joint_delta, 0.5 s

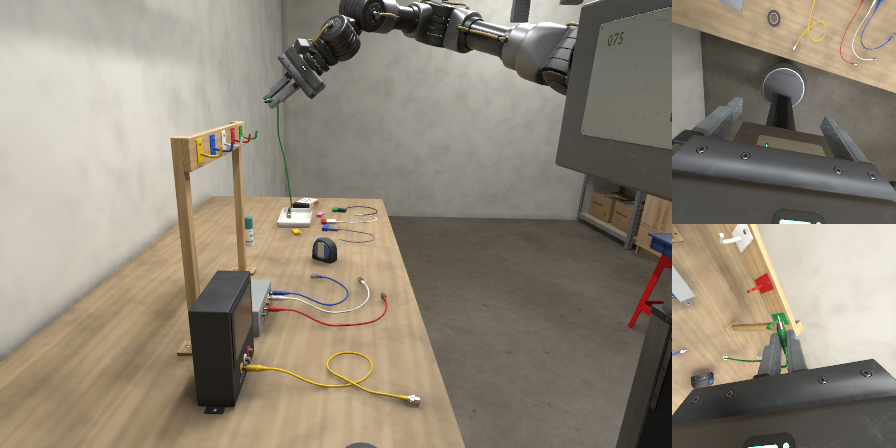R joints 121 57 -114 98 -52 -17 50, 681 -439 456, 76 -4 -65, 63 -20 75, 9. L joints 156 14 -101 120 -55 57 -152, 310 66 578, 0 0 -100, 0 -100 0, 110. Torso joints 852. Base. Camera 559 595 479, -3 -95 -30, -100 3 1

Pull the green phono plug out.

R500497501499499500503491
